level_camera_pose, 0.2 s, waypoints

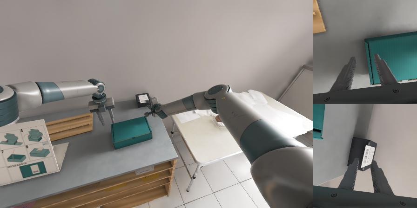R -68 611 770, -40 40 82, -18 -91 36, 32. L -305 580 539, 0 100 0, 94 0 33, 47. Base. Camera 717, 0 63 78, 100 0 0
R483653442460540582482409536032 L424645385500600500594500533047 B500500500

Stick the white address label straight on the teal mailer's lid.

R480658450460540582482409536028
